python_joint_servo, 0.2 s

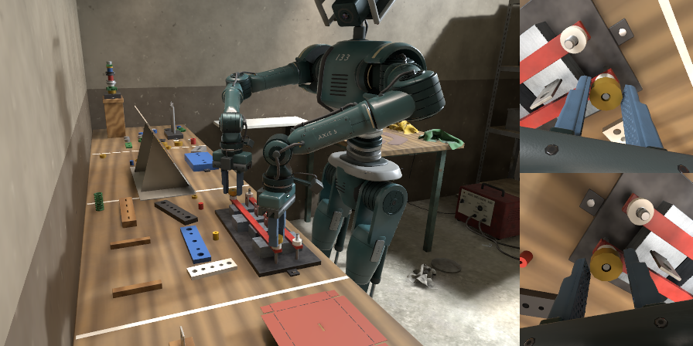R joints 80 5 -101 75 -96 75 -155, 463 36 930, 0 0 -100, -73 68 1, 35. L joints 87 62 -111 91 88 -67 166, 460 372 929, 0 0 -100, 70 72 0, 31. Torso joints 499. Base. Camera 792 1128 1344, -34 -89 -30, -94 35 1
right.servo_j([1.393, 0.080, -1.770, 1.301, -1.683, 1.318, -2.712])
right.gripper.move(0.035)
left.servo_j([1.513, 1.077, -1.929, 1.590, 1.536, -1.162, 2.896])
left.gripper.move(0.031)
torso.move(0.499)
base.move(0.000, 0.000, 0.000)

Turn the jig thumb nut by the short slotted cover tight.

right.servo_j([1.397, 0.083, -1.762, 1.307, -1.682, 1.326, -2.614])
right.gripper.move(0.000)
left.servo_j([1.560, 1.073, -1.982, 1.595, 1.558, -1.152, 2.800])
left.gripper.move(0.000)
torso.move(0.495)
